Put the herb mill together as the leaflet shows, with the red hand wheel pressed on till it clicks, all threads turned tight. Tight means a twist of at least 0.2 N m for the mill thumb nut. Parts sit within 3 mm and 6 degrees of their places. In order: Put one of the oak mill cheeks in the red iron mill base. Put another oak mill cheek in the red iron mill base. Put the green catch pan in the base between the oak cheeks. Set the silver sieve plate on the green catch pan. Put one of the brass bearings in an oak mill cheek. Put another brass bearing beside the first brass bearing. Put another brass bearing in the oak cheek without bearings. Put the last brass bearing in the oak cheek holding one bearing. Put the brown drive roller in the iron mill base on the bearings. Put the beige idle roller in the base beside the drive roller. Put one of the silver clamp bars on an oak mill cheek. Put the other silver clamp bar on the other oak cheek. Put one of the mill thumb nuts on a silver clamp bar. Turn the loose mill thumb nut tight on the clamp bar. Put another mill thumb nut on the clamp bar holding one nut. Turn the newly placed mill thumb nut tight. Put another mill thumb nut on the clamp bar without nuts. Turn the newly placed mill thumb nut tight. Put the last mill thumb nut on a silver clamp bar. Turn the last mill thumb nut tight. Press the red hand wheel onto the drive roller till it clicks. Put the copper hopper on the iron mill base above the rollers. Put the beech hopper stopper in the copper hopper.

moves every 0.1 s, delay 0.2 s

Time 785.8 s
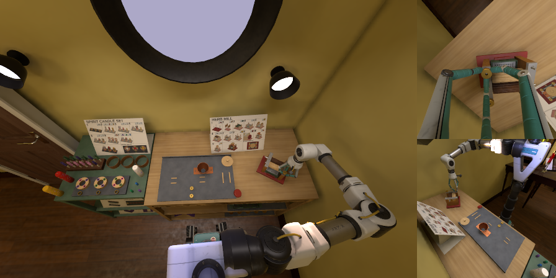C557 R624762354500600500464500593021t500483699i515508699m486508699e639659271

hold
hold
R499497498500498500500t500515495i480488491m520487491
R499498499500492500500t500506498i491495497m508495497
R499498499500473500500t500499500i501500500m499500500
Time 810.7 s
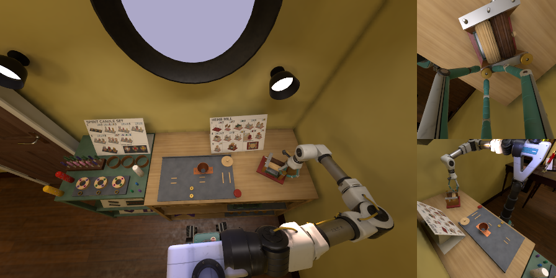C557 R624763354500600500597500526034t500476699i520511699m480512699e638662270

hold
R499498498
hold
hold
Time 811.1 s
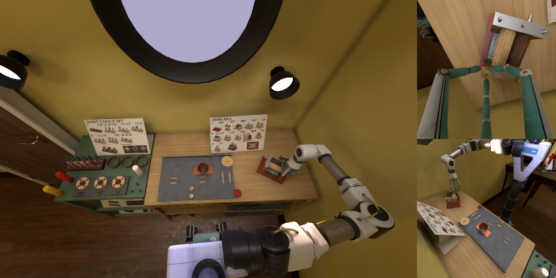C557 R624763354500600500572500569034t500476699i520511699m480512699e638661270

Rt500502500i498499500m502499500
R499499499500503500500t500508500i496498500m507496500
R499498499500507500500t500510500m504498500
R499498499500515500500t500504500i496498500m504498500
R499498499500530500500t500499500i496498500m499500500
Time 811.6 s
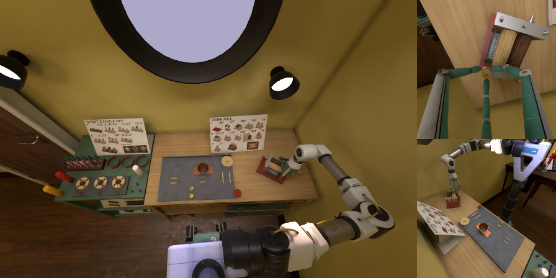C557 R624763354500600500572500569029t500479699i518511699m482510699e639661270

R499499499500545500500t500513495i484491494m516490494
R499499499500557500500t500525491i471484487m529482487
R499499499500562500500t500523492i474487488m527484488
R499498499501565499500t500524491i469485486m529481486
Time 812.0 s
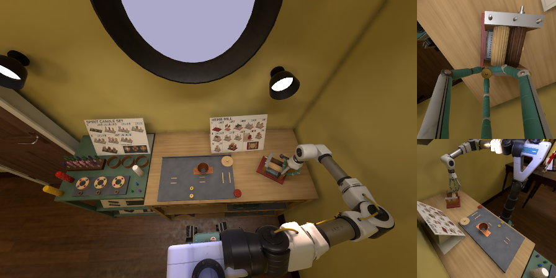C557 R624762354500600500587500549023t500483699i516508700m484509699e639661270

R499498499501565499500i469486486m527480486
R499498499501566500500i470487487m526480487
R499498499500566500500t500522492
R499498498500566500500
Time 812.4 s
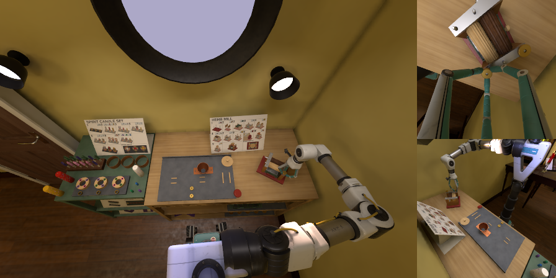C557 R624763354500600500599500485020t500485699i516507699m486509699e639661270

R499498498500566500500
R499498498500566500500
R499498498500564500500t500525490i467485485m530479485
R499498498500555500500t500528488i464483482m534477482
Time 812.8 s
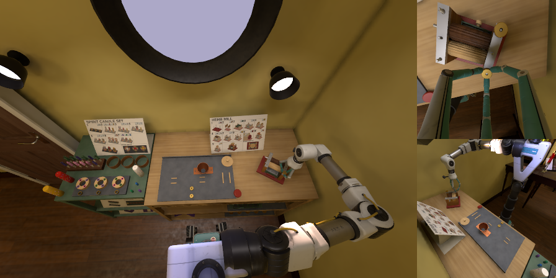C557 R624763354500600500566500425020t500484699i515508699m486509699e639662270

R499498498500545500500t500531486i460481479m537475479
R499498498500536500500t500531487
R498498498500532500500t500532486i459480478m539474478
R498498498500530500500t500533486i459479477m541474477
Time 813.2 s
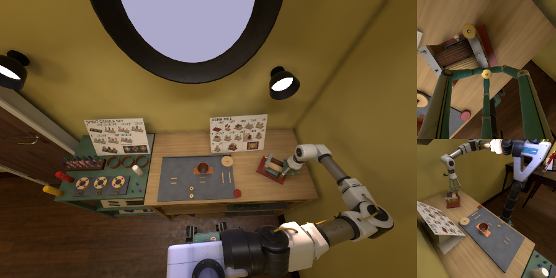C557 R624763354500600500511500401020t500485698i515508699m486508699e638662270

R498498498500530500500
R498498498501529500500
R498498498501529500500
R498498498500529500500
